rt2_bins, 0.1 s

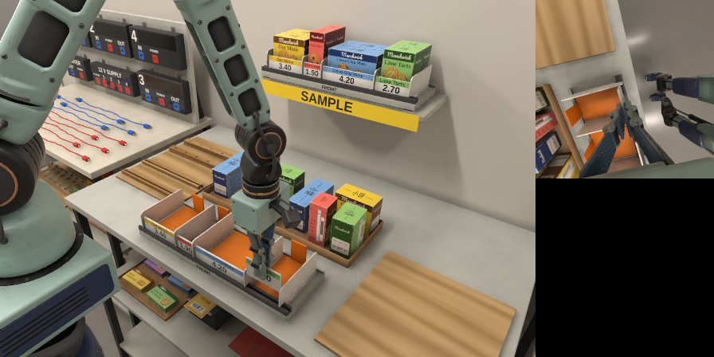R 336 -197 107, -1 -1 -100, -100 -1 1, 3. Base. Camera -111 -559 665, 67 52 -52, 61 -79 -1

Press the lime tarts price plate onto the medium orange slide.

0 128 128 122 129 126 128 255 128 128 128
